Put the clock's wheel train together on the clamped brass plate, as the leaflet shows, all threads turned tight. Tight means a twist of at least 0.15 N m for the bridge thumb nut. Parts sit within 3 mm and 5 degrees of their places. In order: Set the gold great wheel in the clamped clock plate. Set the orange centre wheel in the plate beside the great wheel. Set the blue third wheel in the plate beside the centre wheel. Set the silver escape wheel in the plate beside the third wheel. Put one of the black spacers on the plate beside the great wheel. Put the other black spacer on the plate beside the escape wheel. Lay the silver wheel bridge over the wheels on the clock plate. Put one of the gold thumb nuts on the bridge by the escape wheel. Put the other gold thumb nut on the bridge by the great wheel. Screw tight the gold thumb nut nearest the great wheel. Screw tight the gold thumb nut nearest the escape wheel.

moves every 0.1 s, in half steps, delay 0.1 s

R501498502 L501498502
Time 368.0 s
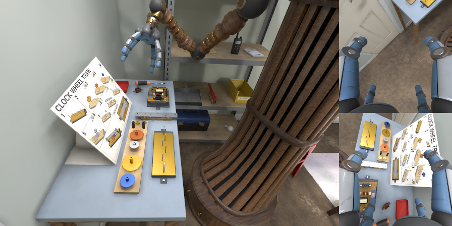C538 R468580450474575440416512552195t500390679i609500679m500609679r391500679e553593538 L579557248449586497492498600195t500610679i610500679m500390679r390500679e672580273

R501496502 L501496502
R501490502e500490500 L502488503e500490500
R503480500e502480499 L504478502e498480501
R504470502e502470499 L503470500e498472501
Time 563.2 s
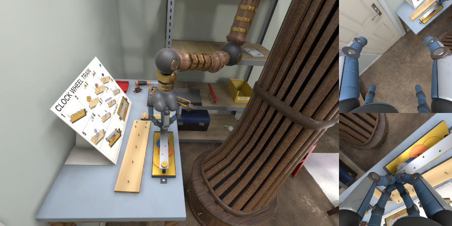C538 R500624389500600500400500503006t500487674i514499677m500513675r487499676e578567458 L579499247449586497492498600195t500610679i610500679m500390679r390500679e672522272

R503506500500580500500
R501508502500566500500
R501508502498546501500
R501508502498530501500
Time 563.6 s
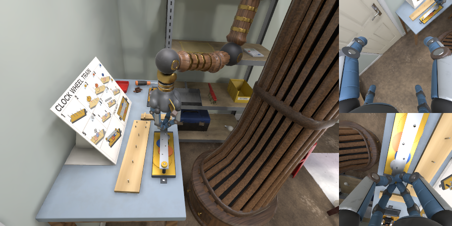C538 R501624389500600501417499556006t500487675i514495676m504513675r486504677e578567458 L579499247449586497492498600195t500610679i610500679m500390679r390500679e672522272

R501508502500524500500
R501508502500522500500
R501508502500520500500
R501508502497524500500r517495489
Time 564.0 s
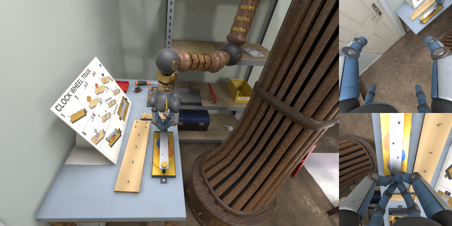C538 R501624389500600501429499570006t500487674i513495676m505513675r486505677e577567457 L579499247449586497492498600195t500610679i610500679m500390679r390500679e672522272

R501508502497540500500
R503508500500554500500
R503508500500546500500
R504506502500530500500
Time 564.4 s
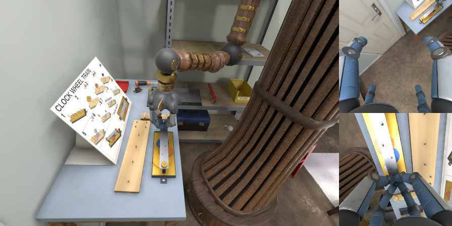C538 R500624389500600501454499589005t500487674i513495676m507513675r486508676e577567457 L579499247449586497492498600195t500610679i610500679m500390679r390500679e672522272

R504506502500522500500
R504506502500522500500
R501498502500500500500
hold
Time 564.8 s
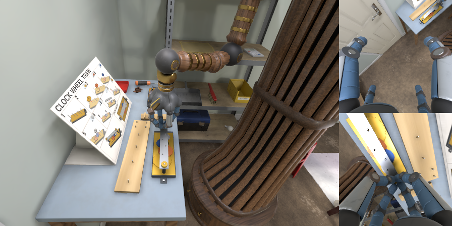C538 R500624389500600501469499595005t500487674i513495676m508512675r486509676e577567457 L579499247449586497492498600195t500610679i610500679m500390679r390500679e672522272

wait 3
Ri484504490m496487491r517496489
Rt500504498i488504493m496490494r514496492
Rt500497501i499504498m496500499r503496497
Rt500490504i510504503m496510503r492496502
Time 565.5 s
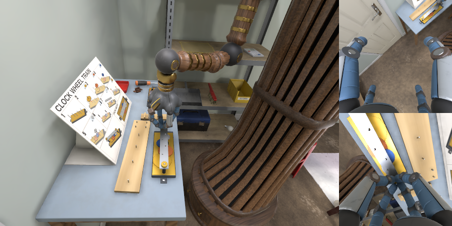C538 R500624389500600501465499594005t500487674i513496676m507512675r486509676e578567457 L579499247449586497492498600195t500610679i610500679m500390679r390500679e672522272

Rt500488504i512504503m496513504r489496502
R501498502500498500500t500491503i510502503m495511504r488492503
Rr494495501
R500500503500498500500r498497501
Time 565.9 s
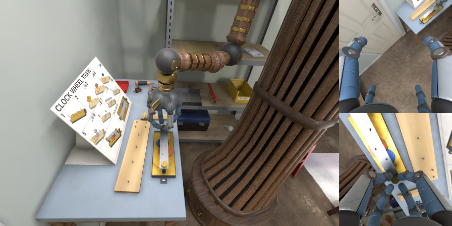C538 R500624388500600501464499593029t500475679i524500679m500524679r475501679e577567457 L579499247449586497492498600195t500610679i610500679m500390679r390500679e672522272

R501500504500492500500
R501498504500478500500r501500500
R501498502498448501500
R501498502498422501500
